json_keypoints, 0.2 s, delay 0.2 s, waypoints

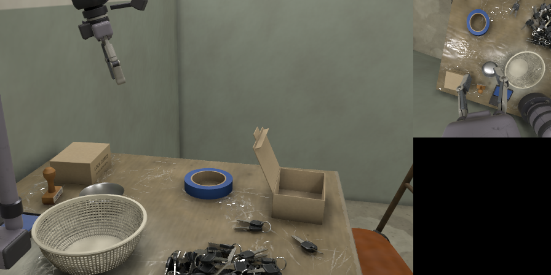R 401 -178 279, 13 -21 -97, -84 -55 1, 48. Camera -337 -509 437, 92 19 -35, 20 -98 0
{"arm": {"points": [385.3, -152.8, 395.0, 429.1, -159.7, 278.5, 372.3, -197.0, 279.1]}}

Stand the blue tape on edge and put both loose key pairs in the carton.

{"arm": {"points": [421.2, -159.7, 319.3, 456.2, -200.8, 206.9, 393.4, -225.0, 216.7]}}
